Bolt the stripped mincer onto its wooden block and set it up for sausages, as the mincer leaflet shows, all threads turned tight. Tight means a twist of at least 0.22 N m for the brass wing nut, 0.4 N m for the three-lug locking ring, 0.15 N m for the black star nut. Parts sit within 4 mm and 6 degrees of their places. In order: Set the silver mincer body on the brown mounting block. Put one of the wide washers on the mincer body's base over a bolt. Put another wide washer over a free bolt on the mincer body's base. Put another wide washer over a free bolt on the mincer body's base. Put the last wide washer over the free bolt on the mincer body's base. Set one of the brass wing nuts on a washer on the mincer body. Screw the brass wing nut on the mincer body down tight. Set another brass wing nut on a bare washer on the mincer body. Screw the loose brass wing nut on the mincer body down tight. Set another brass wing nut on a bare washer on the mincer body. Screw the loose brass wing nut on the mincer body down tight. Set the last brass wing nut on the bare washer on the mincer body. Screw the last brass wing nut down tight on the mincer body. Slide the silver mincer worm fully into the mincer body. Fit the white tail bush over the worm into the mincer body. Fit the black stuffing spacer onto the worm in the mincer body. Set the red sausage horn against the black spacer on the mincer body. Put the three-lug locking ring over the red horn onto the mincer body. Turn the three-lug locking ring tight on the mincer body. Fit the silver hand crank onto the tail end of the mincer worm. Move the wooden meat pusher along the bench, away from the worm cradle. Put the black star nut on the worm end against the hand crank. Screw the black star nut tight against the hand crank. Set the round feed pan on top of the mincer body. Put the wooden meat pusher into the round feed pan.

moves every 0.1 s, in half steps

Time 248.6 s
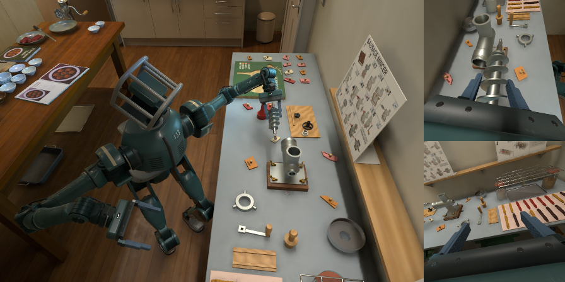C546 R445696344591539490489500401110e330711364 L565725499510571430406529516053e507736559

L534508612504520488500e479464521
L542520601501516494500e483448522
L554542569496506512500e502444510
L564564532492496529500e531456493
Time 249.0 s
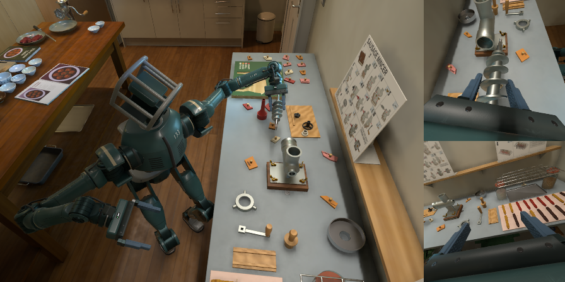C546 R445696345591539490489500401110e330711364 L574732516502571429406526524053e505727562

L564574501488488539500
L555566484488486537500
L539548480491488531500
L527532484493492521500
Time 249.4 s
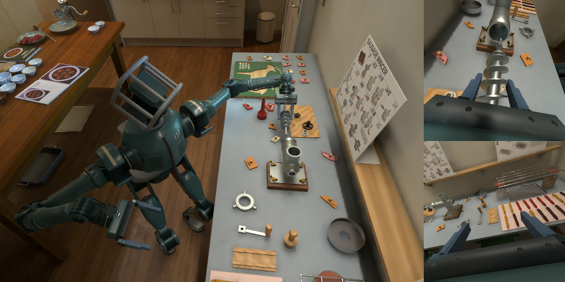C546 R445696344591539490489500401110e330711364 L585746514491565424401503515053e514723558

L515514492494496511500
L506502499497498504500
hold
L498494500
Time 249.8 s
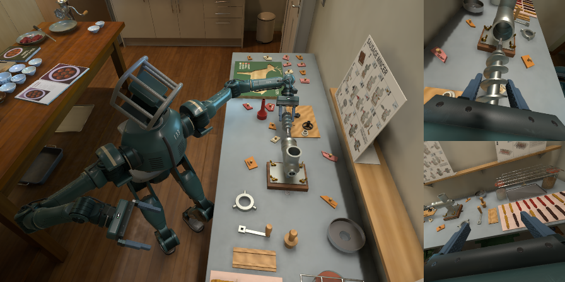C546 R445696345591539490489500401110e330711364 L586747513490564424401500513053e517722556

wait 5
L498494500
hold
hold
hold
L497494481496500499500
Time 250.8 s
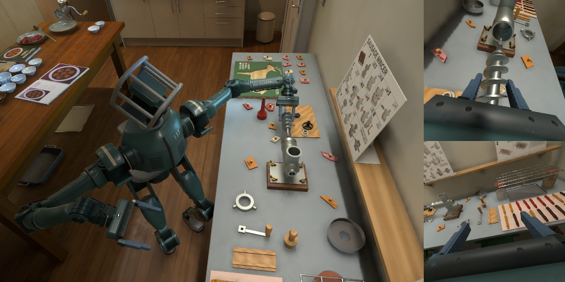C546 R445696345591539490489500401110e330711364 L586747513490564424401500513053e516722556

L493494463
L492494448
L492496444
L493494440
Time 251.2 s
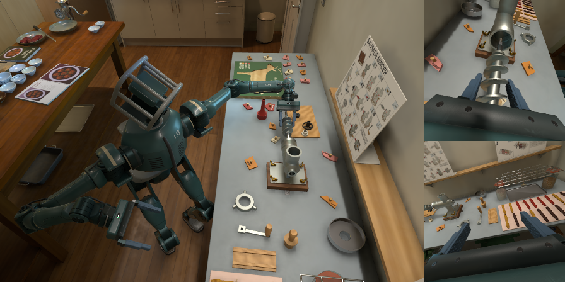C546 R445696345591539490489500401110e330711364 L584747502490563423401500513053e516722557

L492494442
L491494450
L494494461e503508496
L495494479e500508498
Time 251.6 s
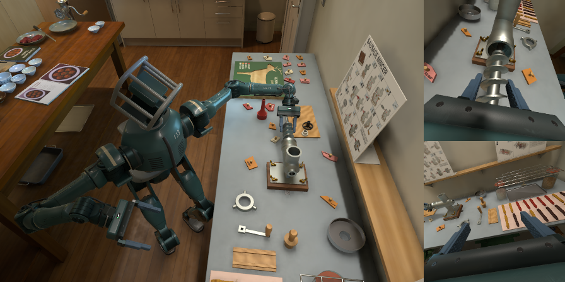C546 R445696344591539490489500401110e330711364 L583747492490563423401500513053e517722556

hold
L500496502
hold
L500496500
hold
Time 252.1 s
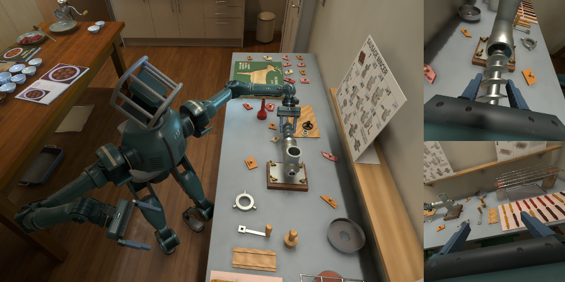C546 R445696344591539490489500401110e330711364 L583747492490563423401501513053e517723556

hold
L496498489498498502500
L493498477
L494498475
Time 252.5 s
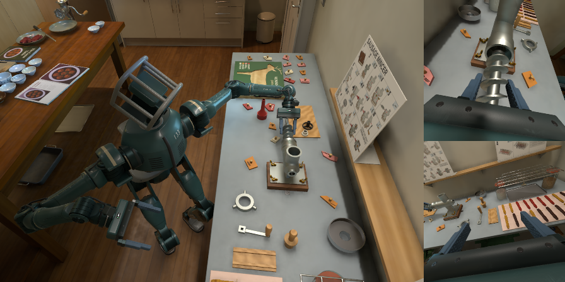C546 R445696344591539490489500401110e330711364 L582747488490563423401500512053e517723556

L495496479
L498496488
L499494494
hold
hold
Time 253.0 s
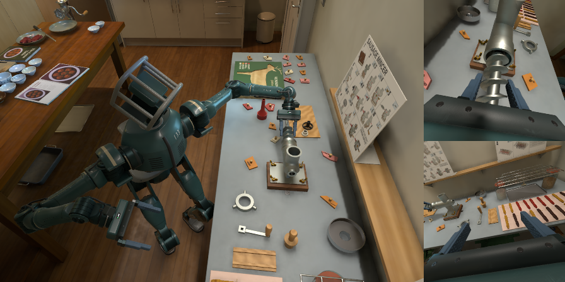C546 R445696344591539490489500401110e330711364 L582747486490563423401500512053e517722555

L496494485
L494494471
L495494465
L496496469
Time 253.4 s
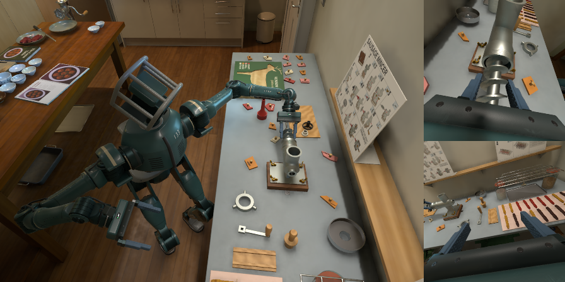C546 R445696344591539490489500401110e330711364 L581747481490563423401500512053e518722555

L496496475
L497496481
L498494490
hold
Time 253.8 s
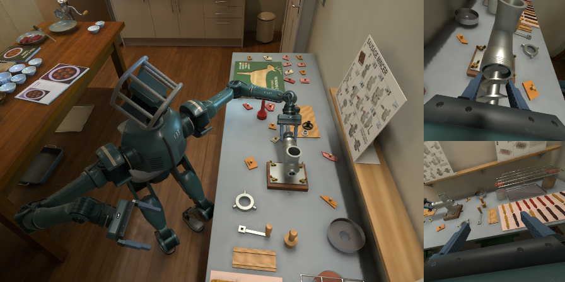C546 R445696344591539490489500401110e330711364 L581747477490563423401500512053e520721554

hold
L499496494
L498496488
L498496490
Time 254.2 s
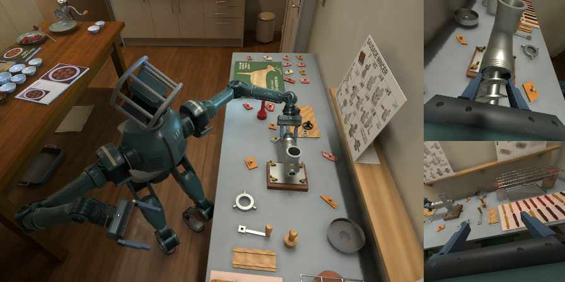C546 R445696344591539490489500401110e330711364 L581747475490563423401500512053e520721554

hold
hold
L498496500
L498502498500500500515
hold
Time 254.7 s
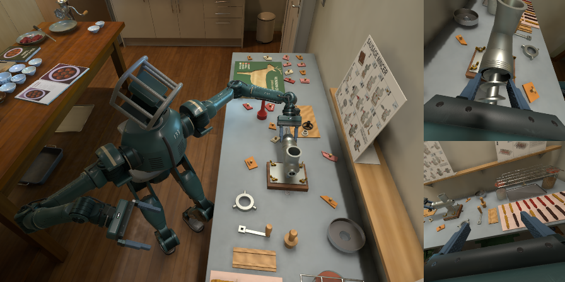C546 R445696345591539490489500401110e330711364 L580747475491563423401500512060e520721554

L500502500
hold
hold
hold
L502510516504500501500
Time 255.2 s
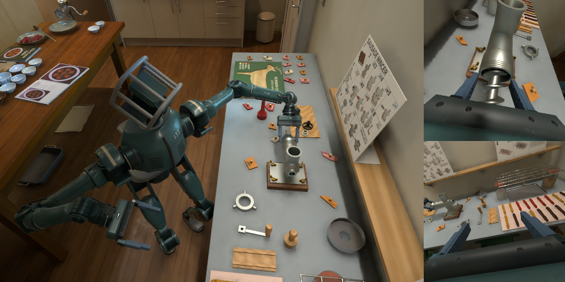C546 R445696345591539490489500401110e330711364 L580747475490563423401500512068e520721554

L505516537508500499500
L506522555512500500500
L507524562516500498500
L509526564516502498500e495506503
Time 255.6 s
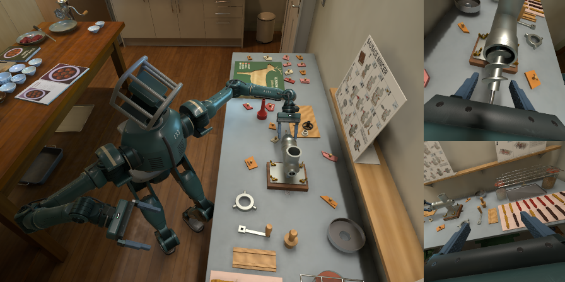C546 R445696344591539490489500401110e330711364 L582752486491570429401500512068e518721555

L509524562516502498478
L507520552514500500500
L504514539510500499500
L503508523
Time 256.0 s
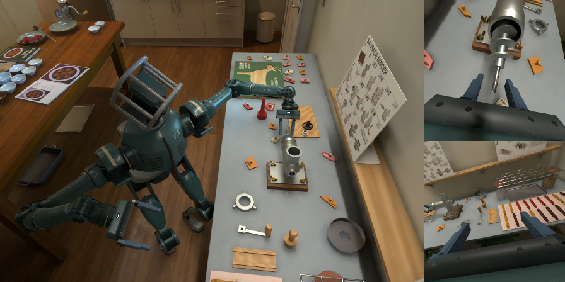C546 R445696344591539490489500401110e330711364 L583756496491575435401499513046e517721556

hold
L500500500502500500500
L500500498502500500479
hold
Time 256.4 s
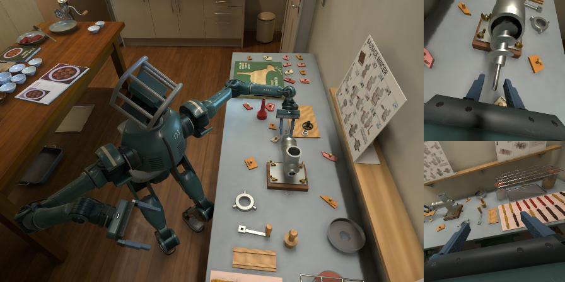C546 R445696344591539490489500401110e330711364 L583756497491576436401499513038e517721556

L500500500
hold
L500500500500500500476
hold
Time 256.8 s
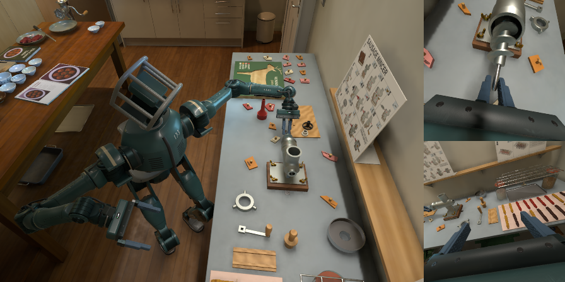C546 R445696344591539490489500401110e330711364 L583756497491576436401499513011e517721556

hold
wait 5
L502500500
hold
hold
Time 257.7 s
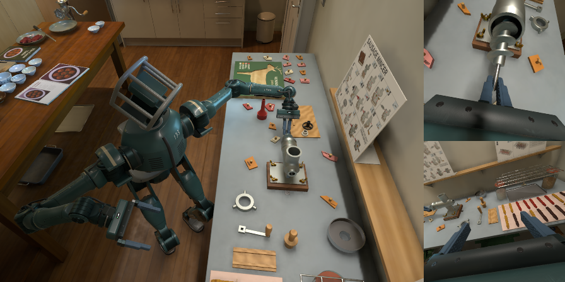C546 R445696344591539490489500401110e330711364 L583756497491576436401499513010e517721556

hold
L502486500512498498500
L502472500523498495500
L501468496525498496500
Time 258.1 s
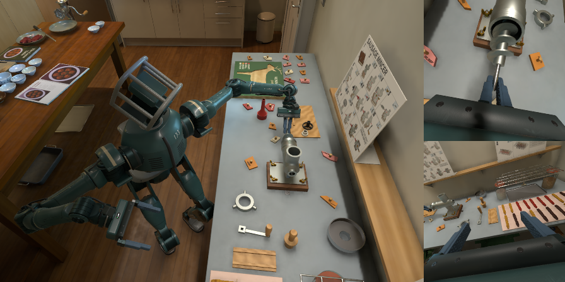C546 R445696344591539490489500401110e330711364 L584752497493583445401500513010e518720555

L498472488521498497500
L497484477
L496494469
L495498451496500501500
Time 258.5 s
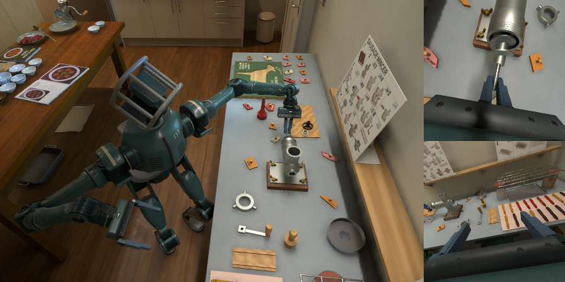C546 R445696345591539490489500401110e330711364 L583750492493587451401500513010e521718553

L495498449492498501500
L495496449490498501500
L495494451488498500500
L495496449490498501500
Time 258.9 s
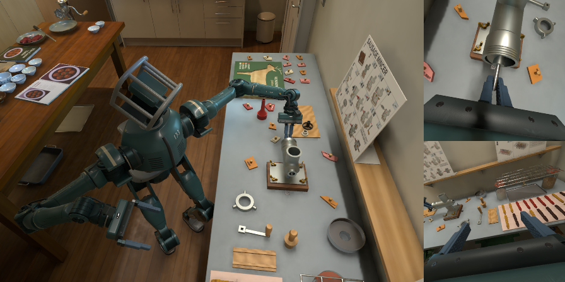C546 R445696344591539490489500401110e330711364 L581749481493584446401500512010e523717551

L495496451490498502500
L496496457490500502500
L497498465492500501500
L498498471
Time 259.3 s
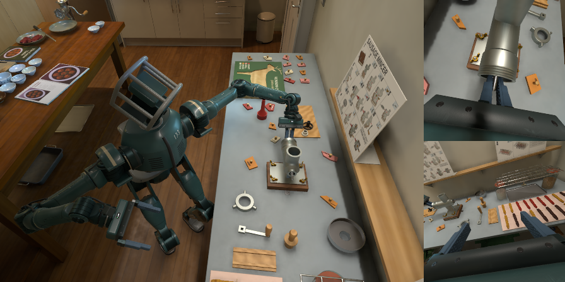C546 R445696344591539490489500401110e330711364 L580749473492582443401500513010e525717549

L499498480496498499500
L500498488
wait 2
L501498496
L501498494
hold
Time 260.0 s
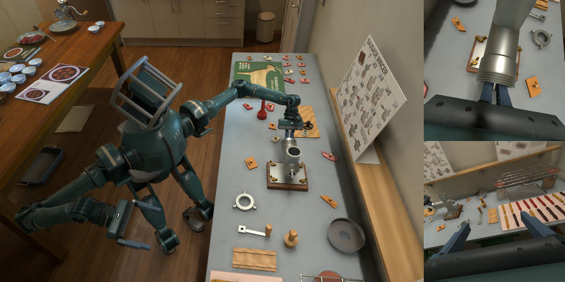C546 R445696345591539490489500401110e330711364 L580749471493581442401500512010e526716549

hold
hold
L502500498498500500512
L502500502
hold
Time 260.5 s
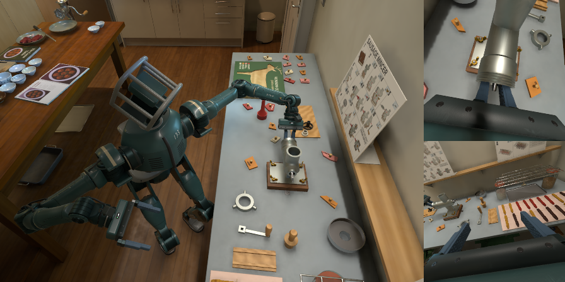C546 R445696344591539490489500401110e330711364 L580749471493581442401500513021e526716549

L502502502500498500500
hold
hold
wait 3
L501490520
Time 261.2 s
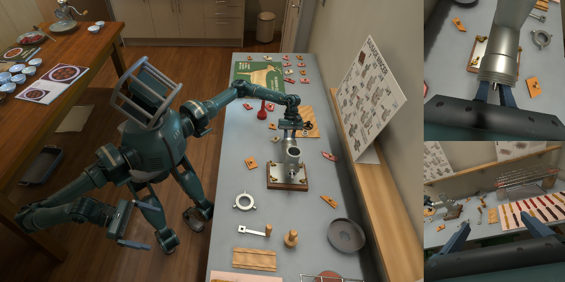C546 R445696344591539490489500401110e330711364 L580749471493581442401500512022e526716549

L502478541
L501458561503496509500e489510508
L493444564506490515500
L466440525508474511500
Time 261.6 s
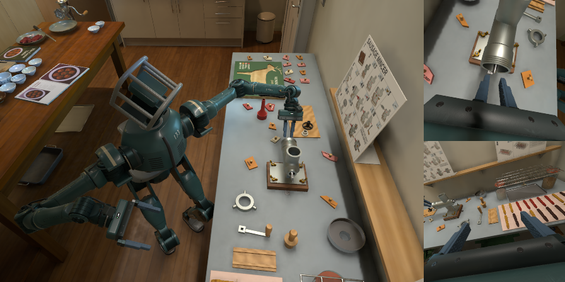C546 R445696344591539490489500401110e330711364 L580741482491582443401495508022e524718551

L438444481514458504500
L421446458516450500500
L418448451516450500500
L421454446512452500500e516496486
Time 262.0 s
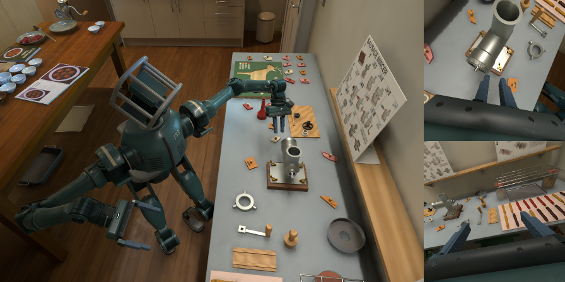C546 R445696344591539490489500401110e330711364 L565730476508587451403494475022e520718554

L424460438510458499500
L430472425507468497500
L436486414503478496500
L445498405498486498500
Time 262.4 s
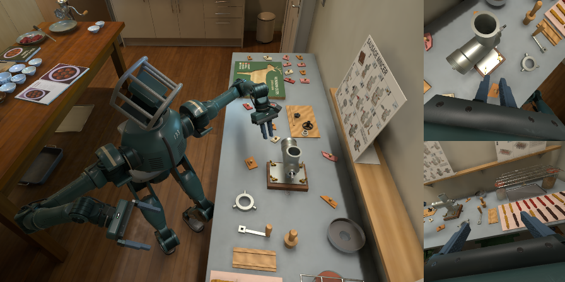C546 R445696344591539490489500401110e330711364 L550724460521589460412499452022e529714546

L452506402496494497500
L458510405496498497500
L463508420496498497500
L473506439496498497500
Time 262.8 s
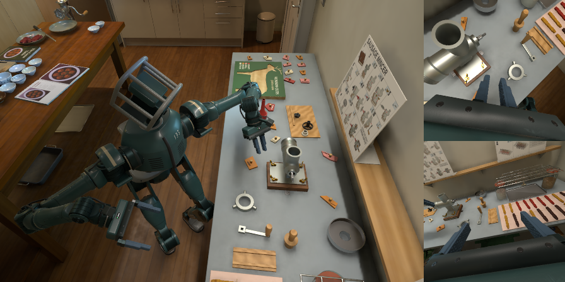C546 R445696344591539490489500401110e330711364 L541725441525588459414500449022e540709530

L480504459496498497500e517486466
L489502478
hold
hold
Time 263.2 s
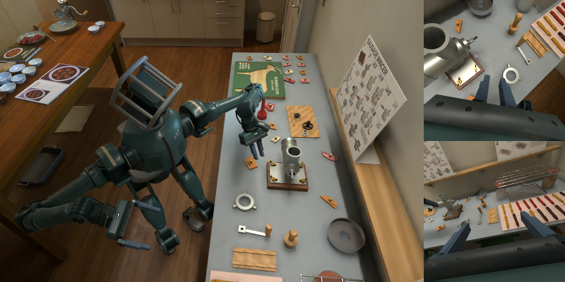C546 R445696344591539490489500401110e330711364 L538726435526587458415500448022e542707525

hold
hold
B499501501
B495505509
B489513525
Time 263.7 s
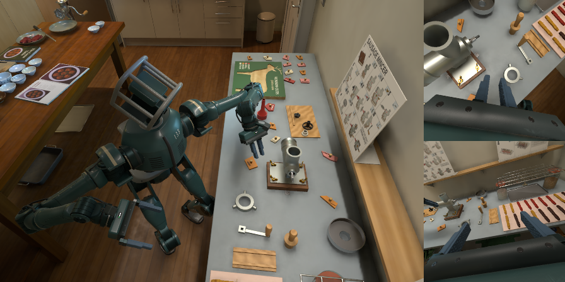C546 R447696346592539491490500400110e331711364 L539726439527587458415500447022e542708528

B482521541
B478525549
B477525549
B481521542
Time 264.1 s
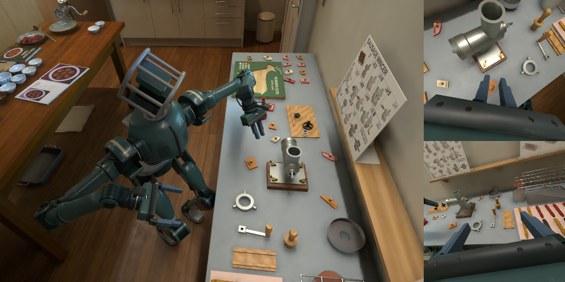C546 R465696365592539504504500400110e347711366 L543726470532587462424500435022e535708556

B487514528
B495507513
B496507512
B493513523
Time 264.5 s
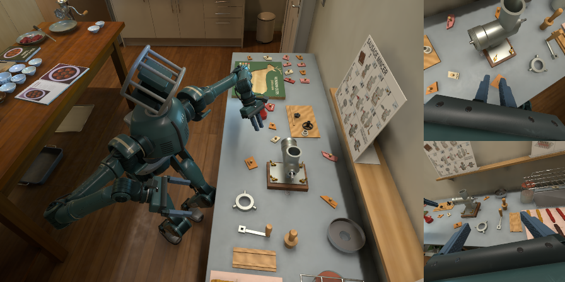C546 R472696372592539509510501400110e354711368 L544726480534587464427500432022e530708569

B487521538
B484527547
B484528548
B486525541
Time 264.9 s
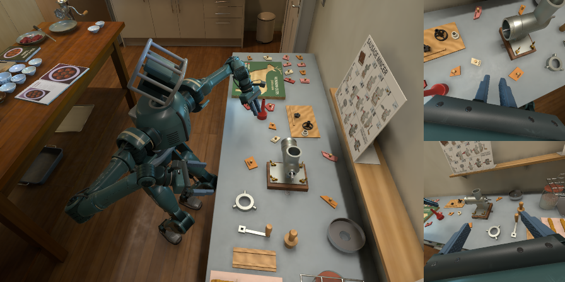C546 R488696393589539521523500403110e371711372 L546726510539587468437500422022e521708593

B490518530
B495509516
B498505509
B497509515
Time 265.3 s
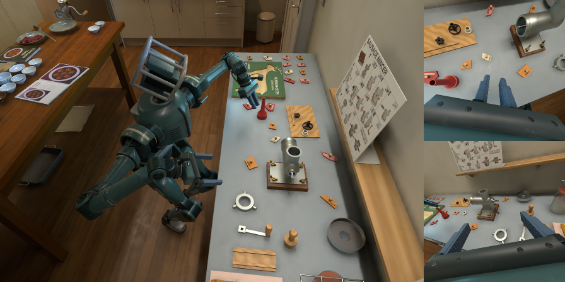C546 R494696401588539525528500404110e380711375 L545726520540587471441500419022e515708605

B494518529
B491526540
B489529544
B490528543
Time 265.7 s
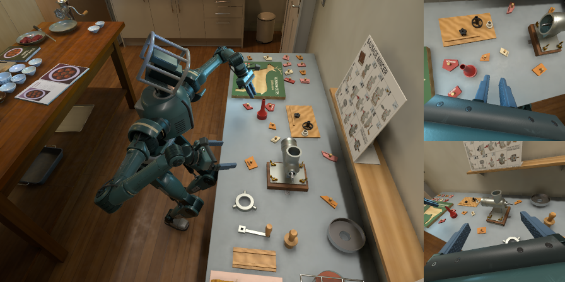C546 R507696421585539536539500408110e394711381 L544726546543587475451500413022e505708624

B492524537
B495516525
B497508512
B499505508
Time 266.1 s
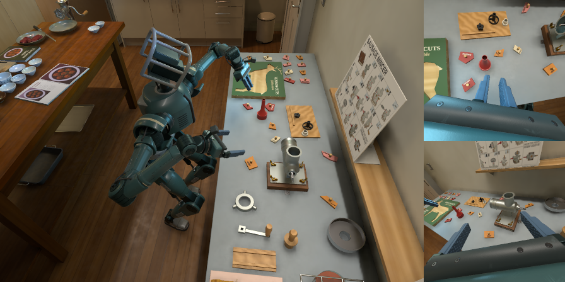C546 R513696433582539541544500410110e406711387 L542726560545587478456500410022e496708638

B499510516
B498519529
B496526539
B495530543
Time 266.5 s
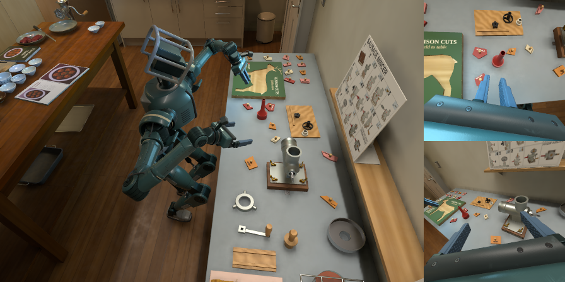C546 R522696450578539548552500415110e417711393 L539726579547587482465500406022e489708650

L500500500 B496529542
B497525537
B498517526
B498509513
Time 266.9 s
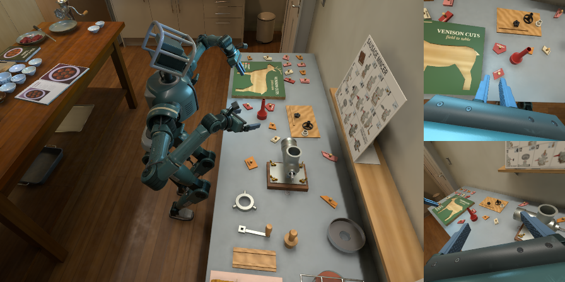C546 R530696469573540555560500420110e433711403 L535726599548587487474500403022e476708666

hold
hold
hold
hold
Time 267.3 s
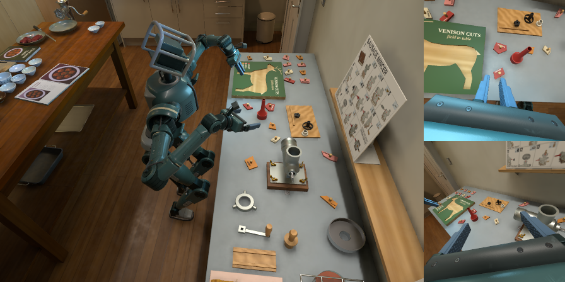C546 R530696469573539556560500420110e433711404 L535726599548587487474500403022e476708667

hold
R517512511500506502460
R537528522499512506460
R563546536501520510460
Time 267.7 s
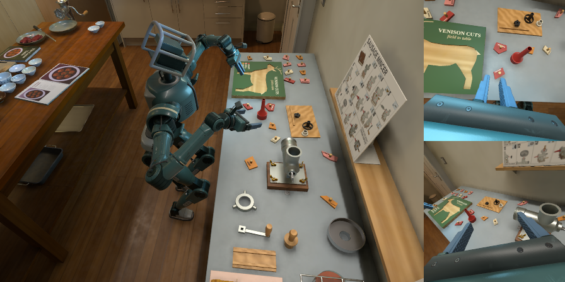C546 R535700472575542551556502417093e437710404 L535726599548587487474500403022e476708667

R578556544500528512460
R585562551500530514463
R587564553500532514500
R589566552500532514500
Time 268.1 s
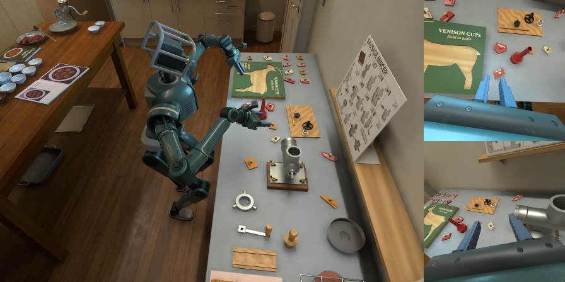C546 R553713483580550535536507407057e460710409 L535726599548587487474500403022e476708667

R587564551500532512500e613496555
R587566551501528510500
R589566552499522508500
R590568550497516506500
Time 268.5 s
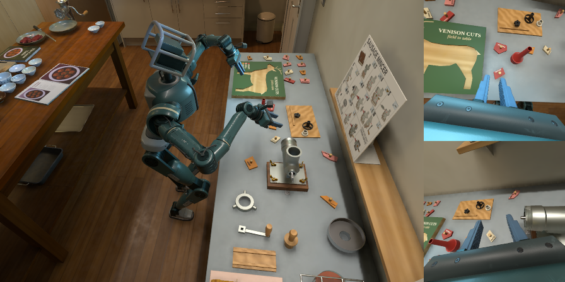C546 R572727494580556520518509402052e482711421 L535726599548587487474500403022e476707667

R588568547
R588570547496502497500
R588570547495498493500
R588570547495496493500e547530568
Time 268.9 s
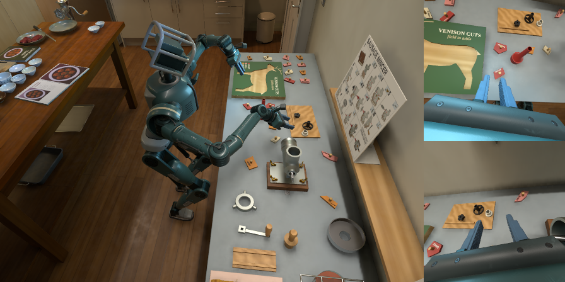C546 R591742504582555518517506402052e496718436 L535726599548587487474500403022e476707667

R588570547497496493500e545528575
R590568548497496493500
R586568547495496493500
R581564542495496493500
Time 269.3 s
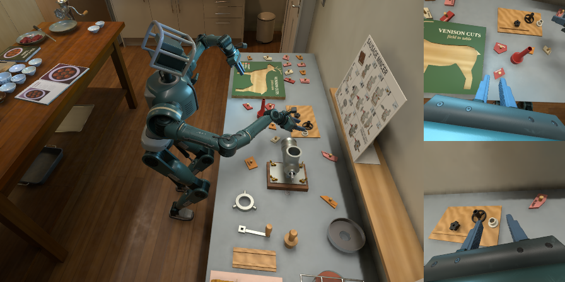C546 R609756515583552519520502402052e505724453 L535726599548587487474500403022e476707667

R571556537497496493500
R556542529
R538528520498498498500
R519514507
